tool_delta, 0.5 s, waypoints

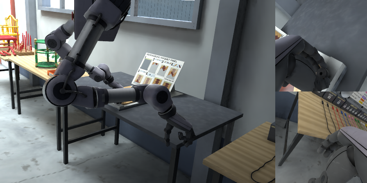R 185 468 861, 0 100 0, 98 0 22, 56, tips 15 11 124, 24 82 125, 5 82 125, -11 40 66, -27 38 59. L -85 563 1525, -1 100 0, -96 -1 -26, 18, tips 15 -30 124, 22 -62 125, 5 -63 125, -12 -43 55, -28 -40 51. Base. Camera 613, 2 30 95, 100 -7 0

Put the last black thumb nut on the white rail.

R499500500500500500501t500500500i500500500m500499500r500500500l500500500 L500502501500500596485t501488497i500505498m500508497r500501501l500500500 B500500500
